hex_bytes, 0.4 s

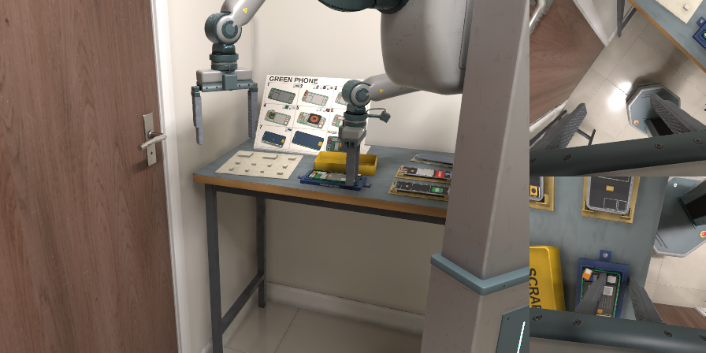R 262 502 1379, 0 100 0, -37 0 -93, 46. L -98 316 1180, 0 100 0, 91 0 42, 128. Base. Camera 534, 0 34 94, 100 0 0

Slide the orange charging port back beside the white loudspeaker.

80A7A17527FD803880A8F800800800800800800000800800800
